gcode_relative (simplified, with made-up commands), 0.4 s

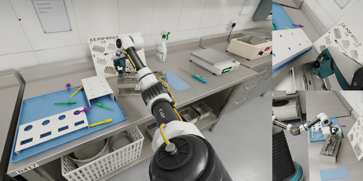R 521 -635 1044, 0 0 -100, 99 -11 0, 17, tips 15 24 124, 15 70 125, 7 44 74, -10 41 66, -21 39 59. Base. Head -57 38. Camera 54 -79 1470, 41 -66 -63, -84 -54 2

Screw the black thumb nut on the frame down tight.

G91 G1 X0.9 Y10.0 Z0.0 A0.0 B0.0 C0.0 S13.2
M100 (thumb) 0.2 1.0 -0.5
M100 (index) -0.4 -2.1 -0.4
